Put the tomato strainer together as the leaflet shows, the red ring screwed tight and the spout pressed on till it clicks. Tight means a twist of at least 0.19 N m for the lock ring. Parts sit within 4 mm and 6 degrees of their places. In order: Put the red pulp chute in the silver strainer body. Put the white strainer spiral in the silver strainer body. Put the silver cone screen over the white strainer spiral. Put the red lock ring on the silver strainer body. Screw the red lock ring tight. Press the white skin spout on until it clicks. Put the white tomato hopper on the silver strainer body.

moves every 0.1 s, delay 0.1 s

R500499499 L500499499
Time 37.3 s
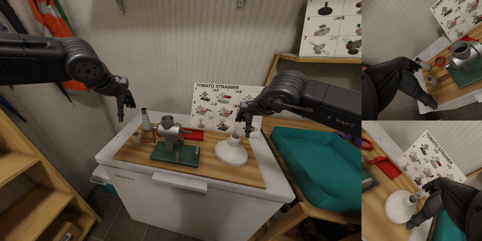C533 R560568343500600500507500600080t513490603i518589604m503590605r489590602l476588586e615540270 L453553344500600500493500400081t513510603i518411604m503410605r489410602l476412586e401506264

R500500499
L500497499
Re500498501 L500495499e501495501
Re501495500 L500492499e500492501
Re501493500 L500490498e500489501
Re501493500 L500488498e500488501
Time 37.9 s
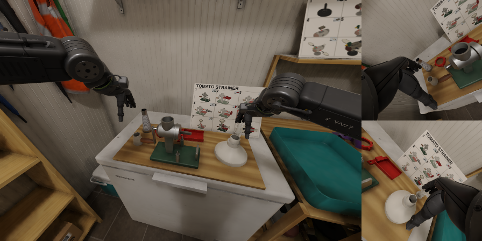C533 R560571343500600500507500600080t513490603i518589604m503590605r489590602l476588586e615541270 L453553344500600500493500400081t513510603i518411604m503410605r489410602l476412586e401506264

Re501492500 L500485499e501486501
R500500499e502490500 L500483499e501483501
Re502489500 L500480499e500481501
Re502488500 L500479499e500479501
Re502487501 L499477499e500478502
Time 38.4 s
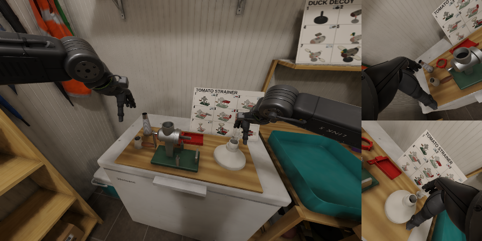C533 R560578343500600500507500600080t513490603i518589604m503590605r489590602l476588586e616544270 L453553344500600500493500400081t513510603i518411604m503410605r489410602l476412586e401506264

Re502485501 L499476499e500476501
Re501485501 L500475499e501475501
Re501485501 L500474498e501475501
Re501485501 L500473498e501475501
Re501485501 L500472499e501475501
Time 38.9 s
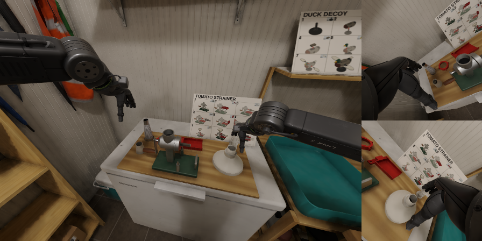C533 R560589343500600500507500600080t513490603i518589604m503590605r489590602l476588586e617548270 L453552344500600500493500400081t513510603i518411604m503410605r489410602l476412586e401506264

Re500485501 L500472499e501475501
Re500485502 L500472499e501475501
Re500485502 L500472499e501475501
Re500485502 L500474499e501475501
Re500486502 L500475498e501475501
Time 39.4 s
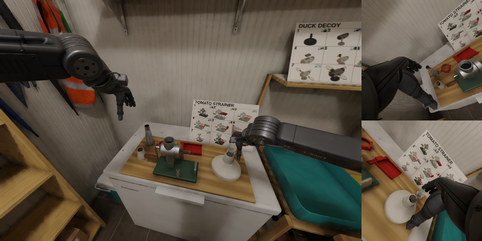C533 R560600343500600500507500600080t513490603i518589604m503590605r489590602l476588586e617552270 L453551344500600500493500400081t513510603i518411604m503410605r489410602l476412586e401505264

Re499485502 L500476498e500475501
Re499485502 L500476498e500475502
Re499484503 L499478499e500475502
Re498485503 L499479499e500476502
Re498487502 L500481499e501479502
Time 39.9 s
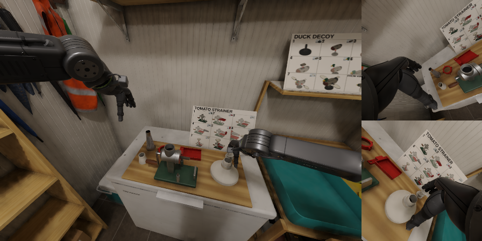C533 R560612342500600500507500600080t513490603i518589604m503590605r489590602l476588586e617557271 L453553344500600500493500400081t513510603i518411604m503410605r489410602l476412586e401506264

R500499499e499490502 L500484499e501483502
Re499492502 L500486499e501487502
R500498499e499493502 L500488498e501489501
Re499495501 L500490498e501491501
L500493498e501494501
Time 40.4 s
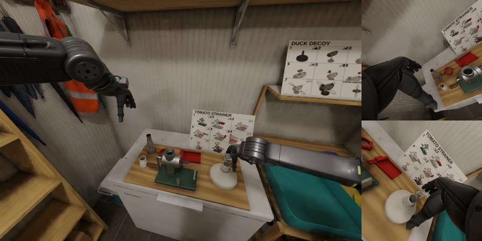C533 R560618342500600500507500600080t513490603i518589604m503590605r489590602l476588586e617559272 L453553344500600500493500400081t513510603i518411604m503410605r489410602l476412586e401506264

hold
hold
hold
L490501500501499499500
L479503501502499497500
L470505501502498496500
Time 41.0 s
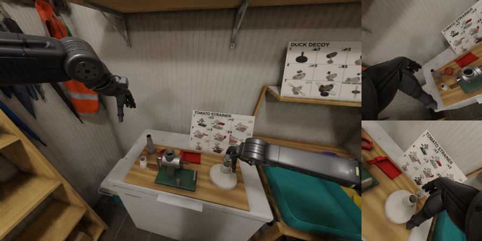C533 R560619342500600500507500600080t513490603i518589604m503590605r489590602l476588586e616560272 L451553344501600500494500400081t513510603i518411604m503410605r489410602l476412586e398507263

L466507500502498495500
L460512500503497493500
L454518499504497491500
L447528498505497489500
L445539495506497487500
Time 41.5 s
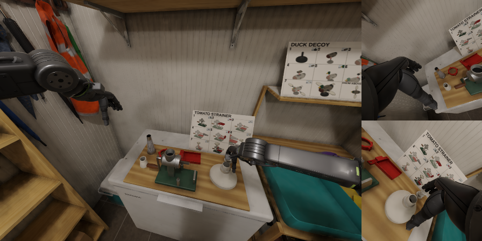C533 R560619342500600500507500600080t513490603i518589604m503590605r489590602l476588586e617560272 L435559345512599505498506400081t513510603i518411604m503410605r489410602l476412586e384523256

L453552493507498483500
L466561491510499479500
L489565492513501476500e489631476
L511562495517501473500
L530548498520501473500
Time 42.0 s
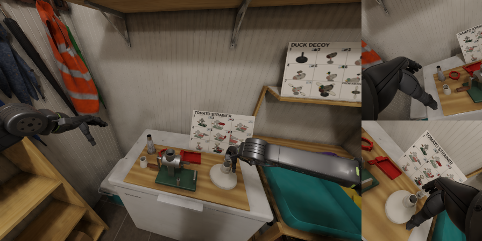C533 R560618343500600500507500600080t513490603i518589604m503590605r489590602l476588586e617560272 L421583344541589520503520402081t513510603i518411604m503410605r489410602l476412586e375573244

L542530500522500473500
L548510501523498473500
L548495502524496473500
L543480502524493473500
L536471501523491473500
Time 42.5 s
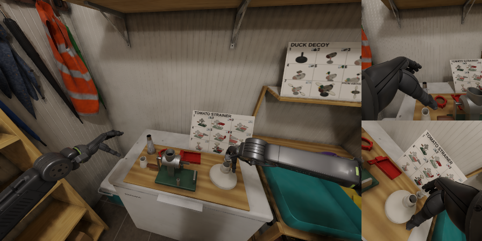C533 R560619343500600500507500600080t513490603i518589604m503590605r489590602l476588586e617560272 L439591345570554547520548415081t513510603i518411604m503410605r489410602l476412586e390607239

L527467499520490475500
L518468498517490478500
L510472497513490482500
L503477496510491485500
L500482495508492488500
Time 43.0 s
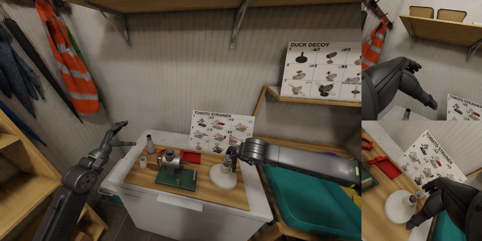C533 R560619343500600500507500600080t513490603i518589604m503590605r489590602l476588586e616560272 L449576346573513567550557435081t513510603i518411604m503410605r489410602l476412586e419629242

L498486496506493490500
L499492497504496493500
L499496498
hold
hold
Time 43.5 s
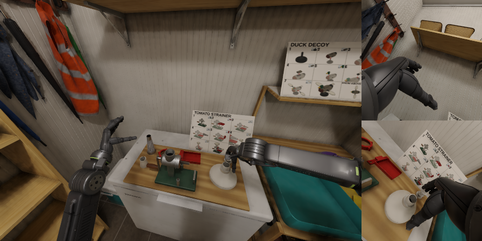C533 R560619343500600500507500600080t513490603i518589604m503590605r489590602l476588586e616560272 L448571345569500573561555443081t513510603i518411604m503410605r489410602l476412586e429632242

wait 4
L500499498
hold
hold
hold
B501502499
B504509498
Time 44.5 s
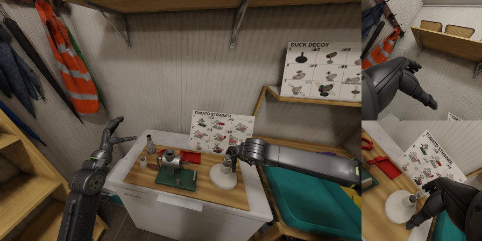C533 R560619343500600500507500600080t513490603i518589604m503590605r489590602l476588586e616560272 L448571345569500573561555443081t513510603i518411604m503410605r489410602l476412586e429632243

L498500499 B509519495
B513528493
B517537491
B521544489
B525550487
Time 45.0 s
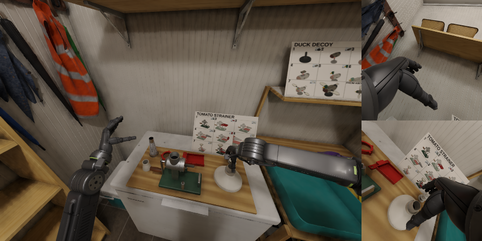C533 R559619343500600500507500600080t513490603i518589604m503590605r489590602l476588586e613560274 L448571345569500573561555443081t513510603i518411604m503410605r489410602l476412586e425632245

B527555486
B528558485
B528560484
B528559484
B528557485
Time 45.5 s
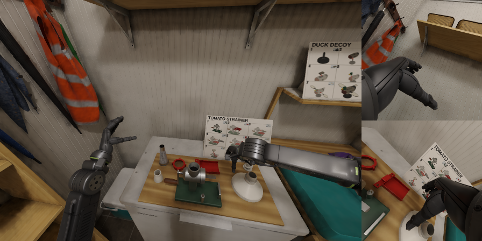C533 R560619343500600500507500600080t513490603i518589604m503590605r489590602l476588586e614560273 L448571345569500573561555443081t513510603i518411604m503410605r489410602l476412586e426632244

B526554487
B523549488
B520542489
B516534491
B512525493
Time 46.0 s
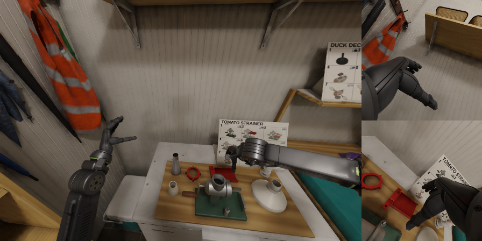C533 R560618342500600500507500600080t513490603i518589604m503590605r489590602l476588586e616560272 L449572345569500573561555443081t513510603i518411604m503410605r489410602l476412586e429632242

B508516496
hold
hold
hold
hold
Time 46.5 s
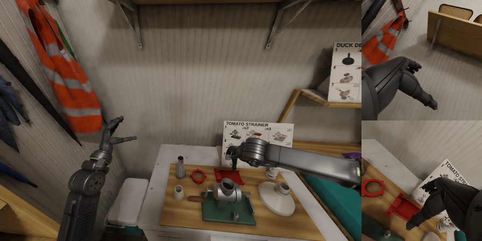C533 R560619342500600500507500600080t513490603i518589604m503590605r489590602l476588586e617560272 L449571345569500573561555443081t513510603i518411604m503410605r489410602l476412586e429632242

hold
hold
R497497504500501500500t500501500r500496500l500497501
R498497507500501501500t500509502i500496501m500497500
R503506509499502502500t500501501i500498501m500498500r500499500l500499500
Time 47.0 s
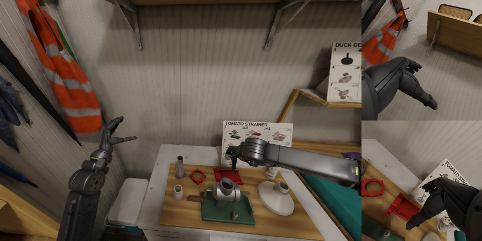C533 R560618343500600500507500600080t513491604i518589604m503590605r490587602l476586587e616560273 L448571345569500573561555443081t513510603i518411604m503410605r489410602l476412586e429632242

R510518509499503502500t500501501i500498501m500497500r500499500l500500501
R517531509l500501500
R521538510500500501500r500499500l500500501
R523543510501497499500
R523544508502496498500
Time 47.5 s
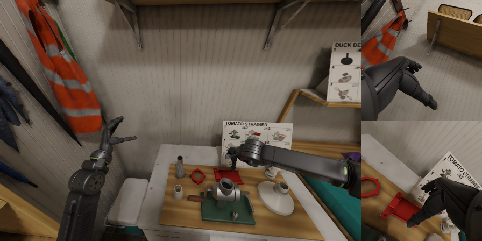C533 R565629348497600498509502600079t513494604i518585606m503586605r490586602l476586587e615565273 L448571345569500573561555443081t513510603i518411604m503410605r489410602l476412586e429632242

R518541506502496498500
R513535504501497498500
R508529502501498499500
R504524500501498499500
R502515500
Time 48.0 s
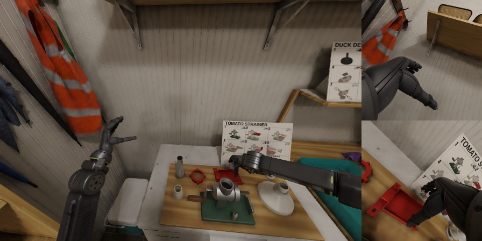C533 R572646351500600499504501600079t513493604i518585606m503586605r490586602l477584588e614572273 L448571345569500573561555443081t513510603i518411604m503410605r489410602l476412586e429632242

hold
hold
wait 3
R499499498
R499498498
hold
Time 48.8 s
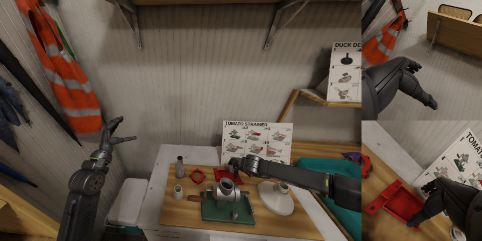C533 R572649351500600500503500600079t513493604i518585606m503586605r490586602l477584588e614573273 L448571345569500573561555443081t513510603i518411604m503410605r489410602l476412586e429632242

hold
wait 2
Rt500497499i500505498m500501499r500501500
Rt500489496i500513494m500508497r500505498l500503498
Rt498482491i500518491m500513494r500512494l499509494
Rt499480487i500519488m500520489r500520489l498516488
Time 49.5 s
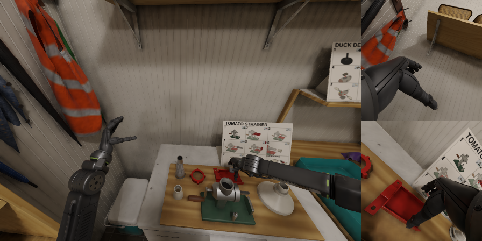C533 R572649351500600500503500600080t513487602i518591603m503591603r489589601l477584588e614572273 L448571345569500573561555443081t513510603i518411604m503410605r489410602l476412586e429632242

Ri500515489m500514491l498518485
Rt501493494i500509492m500510493
Rt501497497i500505495m500505496r500506495
Rl499504496
R499501499t500502501i500494504m500497503r500496503l501497503
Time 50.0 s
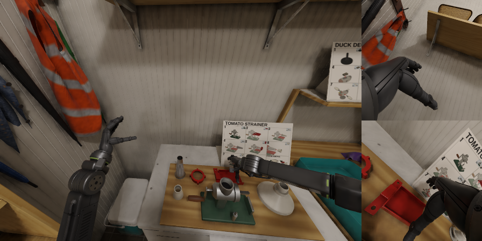C533 R572649351500600500503500600080t513469590i518609591m503610592r489609589l475603572e614572273 L448571345569500573561555443081t513510603i518411604m503410605r489410602l476412586e429632242

R500508498t500508506i500488509m500490508r500489508l502492508
R500516498t500511508i500488509m500488509r500488509l501490509
R501524498t500510507i500494504r500495504l500495504
R501527499500501500500i500494503m500494503r500496503l500497502
R500525499t500505503m500495503r500496502
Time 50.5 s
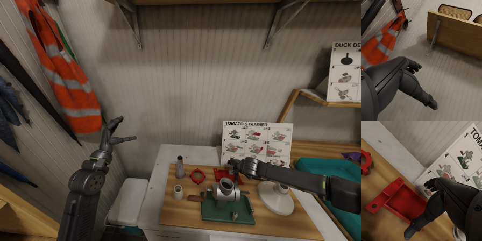C533 R573655351500600500503500600080t513480598i517597599m503598601r489599597l477591583e612576274 L448571345569500573561555443081t513510603i518411604m503410605r489410602l476412586e429632242

R500521499i500499501m500499501r500496502
R499517499t500505501i500494503m500495502
R499514498t500498499i500499501m500499500l499503498
Rt500502501i500498501m500498501
Rt500512504i500495502m500497501
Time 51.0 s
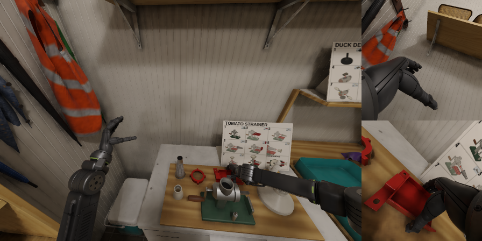C533 R573664351500600500504500600080t513484600i517592602m503593603r490595599l477590584e610581275 L448571345569500573561555443081t513510603i518411604m503410605r489410602l476412586e429632242

R500500499t500501501i500501500m500501500l499503498
Rt500497499
Ri500504498
Rt500501501i500497502m500497502r500498501l500494504
Rt500504502i500494503m500495502r500496502l501492505
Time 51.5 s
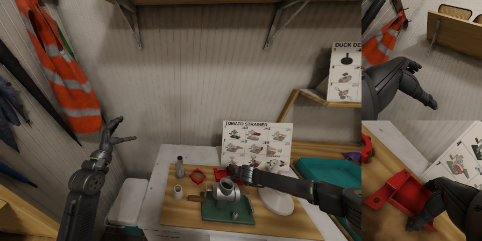C533 R573664351500600500504500600080t512486601i517594602m503594603r490594599l476593582e610581275 L448571345569500573561555443081t513510603i518411604m503410605r489410602l476412586e429632242

Rt500506503m500494502r500496502
Rt500505502i501500500m500494501r500496502
Rt500501500i500502499m500495500r500497501
Rt500499500m500496500r500494500
Rm500496500r500495500l500504498
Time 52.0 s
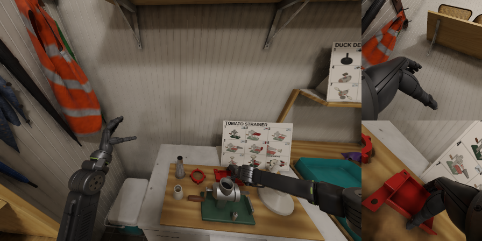C533 R573664351500600500504500600080t513490603i518590604m503585605r490588602l477585587e610581275 L448571345569500573561555443081t513510603i518411604m503410605r489410602l476412586e429632242

Rm500495500r500495500
Rr500494500
Rt500505502i500498501m500500499r500497500l499500500
Rt500515504i500493502m500499500l500499501
Rt500524504i500489503m500496500r500498500
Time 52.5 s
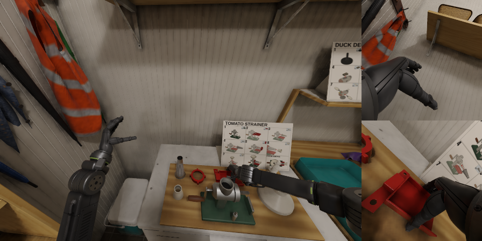C533 R573664351500600500504500600080t513488603i517588605m503582605r490581602l476589585e610581275 L448571345569500573561555443081t513510603i518411604m503410605r489410602l476412586e429632242

Rt500525504m500494501r500496501
Rt500525503i500488502m500490500r500495501l500499501
Rt500523503i500487503r500494501l500499501
R500496500r500495501e500495502
R500492499i500490502
R499488499l500499501
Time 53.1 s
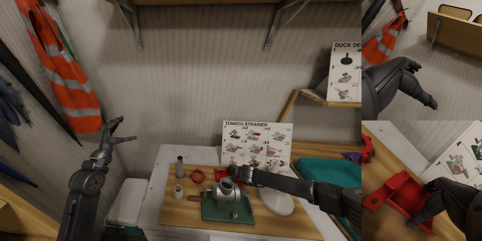C533 R573664351500600500504500600079t513492604i517586605m503582605r489582602l477586587e610580275 L448571345569500573561555443081t513510603i518411604m503410605r489410602l476412586e429632242

R499485499
R499482499
R500480499
R500480499
R500483499t498523503
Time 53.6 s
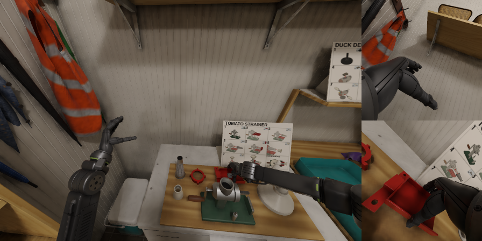C533 R573657351500600500504500600078t513493604i518584606m503582605r489582602l477585587e612576274 L448571345569500573561555443081t513510603i518411604m503410605r489410602l476412586e429632242

R500488499
hold
hold
hold
R502491497500501501500
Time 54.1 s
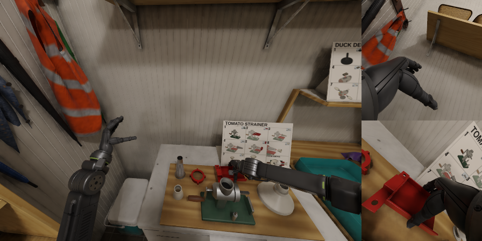C533 R573653351500600500504500600078t512492604i518584606m503582605r489582602l477585587e613574274 L448571345569500573561555443081t513510603i518411604m503410605r489410602l476412586e429632242

R506484495500502502500
R514478495500506503500
R522476494499508504500
R531477487499509505500
R536479478500507505500
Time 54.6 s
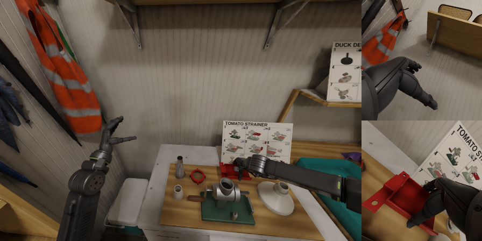C533 R580644348495600499513501599078t512493604i518584606m503582605r489582602l477585587e618570268 L448571345569500573561555443081t513510603i518411604m503410605r489410602l476412586e429632242

R537485466500503503500
R532490457501498501500
R521494451501495499500t498522503i499492502m501490500r501495500
R508497450501493499500
R494499454500494499500
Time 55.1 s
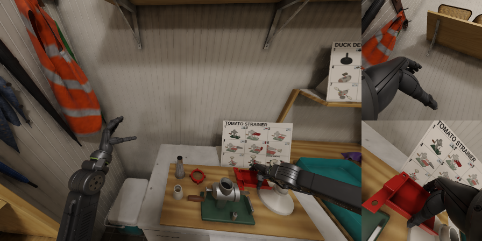C533 R592640331494600501511500599078t512493604i517585605m503582605r490582602l477585587e627566247 L448571345569500573561555443081t513510603i518411604m503410605r489410602l476412586e428632242

R483500460500495500500
R476501467
R474501473
R475501478500499501500
R476501482
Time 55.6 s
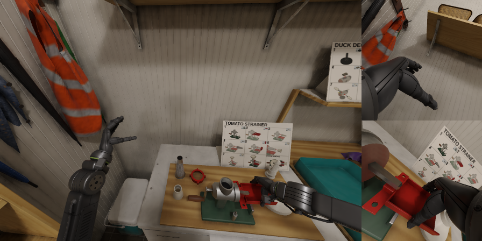C533 R583640316494600501507499600079t512492604i517585606m503582605r490582602l477585587e629565240 L448571345569500573561555443081t513510603i518411604m503410605r489410602l476412586e429632242

R479501486t500522503r501494501
R482500489
R488500493
hold
hold
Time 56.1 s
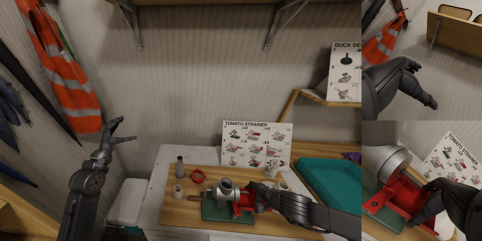C533 R577641312493600501506499600078t512492604i517585606m503582605r490582602l477585587e629567241 L448571345569500573561555443081t513510603i518411604m503410605r489410602l476412586e429632242

hold
R501500499501501502500
R501501500501502503500
R501504499
R500506499
R499507499
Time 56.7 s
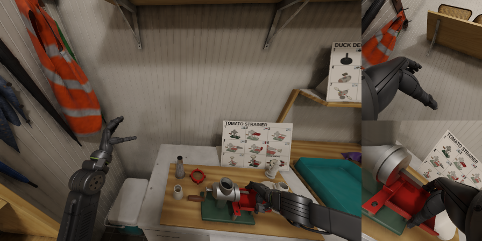C533 R577642313490600502508499600078t512492604i517585606m503582605r490582602l477585587e629567241 L448571345569500573561555443081t513510603i518411604m503410605r489410602l476412586e429632243

R499507499t500521503r500495501
R499507499
R499507499
R499508499
R499507499e499500506
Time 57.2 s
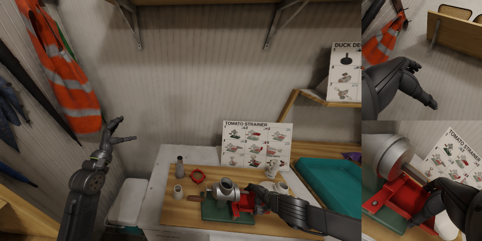C533 R577646312490600502508499600078t512492604i517585606m503582605r489582602l477585587e629568242 L448571345569500573561555443081t513510603i518411604m503410605r489410602l476412586e429632242

R500505499
hold
R500500499
hold
hold
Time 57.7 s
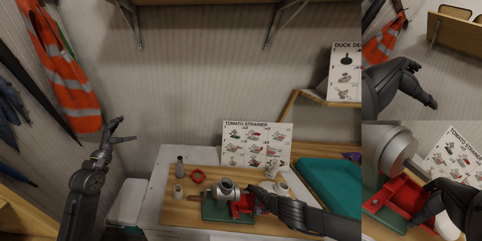C533 R577647313490600502508498600079t513492604i517585606m503582605r489582602l477585587e628568243 L448571345569500573561555443081t513510603i518411604m503410605r489410602l476412586e429632243

Rt500510502i499496501m501495500r500498500
Rt499500500i499500500m499500500r500500501
Rt500499500i500501500m500501500r500501500l500501500
Rt500499500i500501500m500502500r500502500l500502499
Rt500499500i500502499m500502500r500502500l500502499
Rt500499500i500503499m500503500r500503500
Rt500494496i500510494m500511497r500510497l500507495
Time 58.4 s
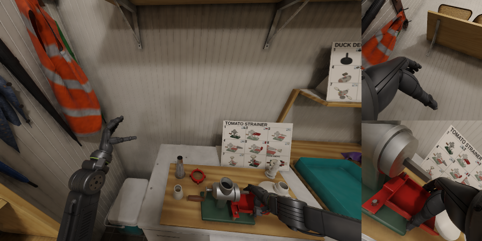C533 R577647313490600502508499600080t512489603i517588604m503585605r489585603l477587586e628568243 L448571345569500573561555443081t513510603i518411604m503410605r489410602l476412586e429632243

Rt500492496m500511496r500511496
Rt500495497i500505497r500509496l500504497
hold
hold
R499500499
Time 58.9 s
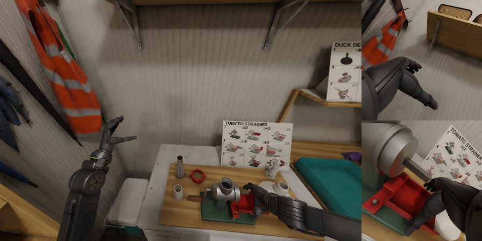C533 R577647313490600502508499600080t512482600i517596600m503596602r489597598l477590584e628568243 L448571345569500573561555443081t513510603i518411604m503410605r489410602l476412586e429632243

hold
hold
R500496499
R501490499
R502483498t500501500
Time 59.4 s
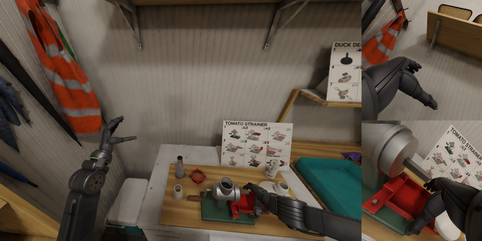C533 R577646312490600502508499600080t512482599i517596600m503596602r489597598l477590584e629567242 L448571345569500573561555443081t513510603i518411604m503410605r489410602l476412586e429632243

R503478498
R504473499500500498500
R506468502499501493500
R509467511497501485500t500501501i500499500r500496502l499501499
R514469525494501477500t500506503i500497502m500498501
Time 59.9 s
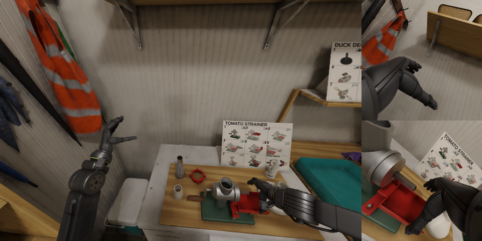C533 R580634314498600501509499600080t512483599i517596600m503596602r489596599l477590584e629564240 L448571345569500573561555443081t513510603i518411604m503410605r489410602l476412586e429632243

R518476541492501472500t500502501i500498501r500499501l499496502
R523485556491502468500t500504502i500496503m500495503r500496502
R526494564491502466500t500507503i500492504m500491503r500491502l500495503e469493576
R529501566491503464500t500509503i500489503m500489502r500489502e460483579
R532505564494503463500t500509502i500487502m500489501l500496502e452480576
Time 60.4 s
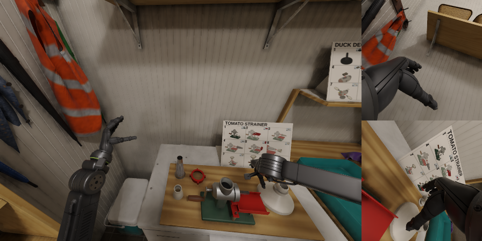C533 R592629337543589487513508599080t512492604i517586605m503586605r489586602l477583588e620561267 L448571345569500573561555443081t513510603i518411604m503410605r489410602l476412586e429632242

R536507559497504461500t500507501i500494500m500494500r500494500e446487568
R538510551499503462500t500503500i501497500m500496500r500495500e447503555
R537513541500503465500t500502500m500499500r500497500
R534516529500502470500t500507501i500496501m500498501
R530518518500501475500t500501500i500499500m500499500
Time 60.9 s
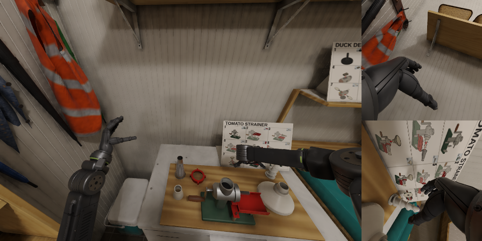C533 R610634358581554479523504597066t512500605i518578606m503580605r489579602l477580590e599563290 L448571345569500573561555443081t513510603i518411604m503410605r489410602l476412586e429632242

R526519509499500480500
R522518503499500485500
R515514500499500489500t500499500i500501500
R508508499
hold
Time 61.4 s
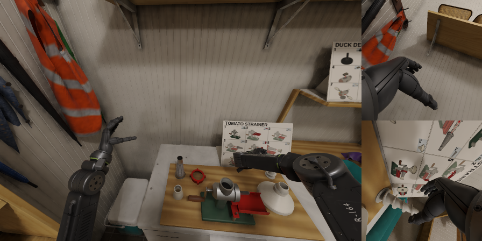C533 R619640360591535477525500597066t512500605i518579605m503579605r489579602l477580590e591573293 L448571345569500573561555443081t513510603i518411604m503410605r489410602l476412586e429632242

hold
hold
R505504497t500502500i500498500m500498500r500498500l500499500
R511509495t500504500r500496500l500497501
R517514494t500501500i500499500m500498500r500498500l500499500
R520517493501500500500t500504500i500496500m500496500r500496500l500497501
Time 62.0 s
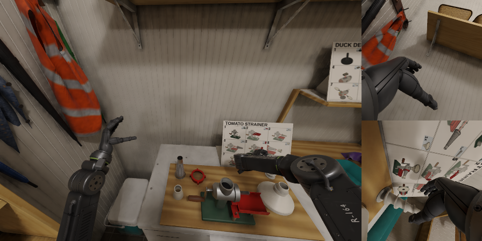C533 R622642359591534477524500597062t512502605i518577605m503577605r489577602l477578591e591575293 L448571345569500573561555443081t513510603i518411604m503410605r489410602l476412586e429632242

R521516493t500505500i500497500m500498500
R519515493t500501500i500499500m500498500r500498500
R516512495t500502500i500499500m500499500r500499500
R513510495t501509500i500495500m500496500
R511508496t500501500i500499500m500499500
